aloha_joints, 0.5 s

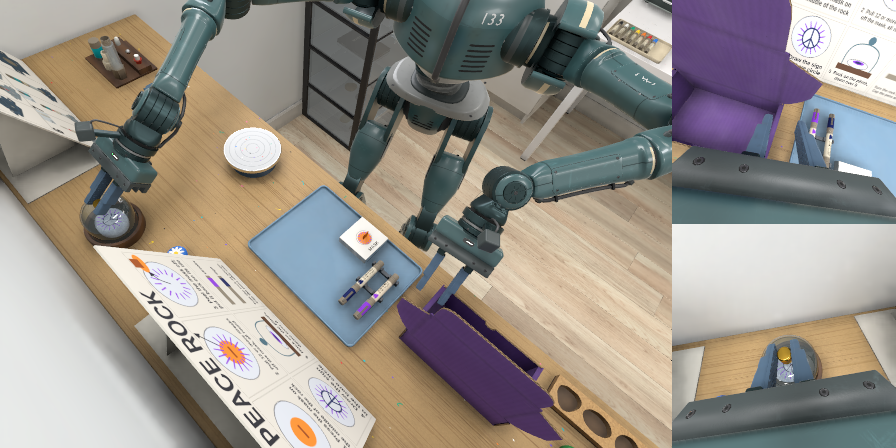R joints 97 42 -114 57 -116 40 51, 730 -446 104, 71 -29 -64, -31 -95 8, 19. L joints 110 42 -118 103 -122 47 68, 603 166 121, 69 -13 -71, -20 -98 -1, 32. Torso joints 352. Base. Camera 925 64 743, -50 -14 -86, -43 90 10
[1.925, 0.724, -2.064, 1.800, -2.122, 0.817, 1.185, 0.29, 1.698, 0.741, -1.995, 0.988, -2.022, 0.694, 0.883, 0.17, 0.352, 0.000, 0.000, 0.000]

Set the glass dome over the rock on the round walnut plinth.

[1.925, 0.725, -2.064, 1.801, -2.122, 0.817, 1.185, 0.29, 1.680, 0.774, -1.963, 0.981, -1.954, 0.649, 0.844, 0.00, 0.352, 0.000, 0.000, 0.000]
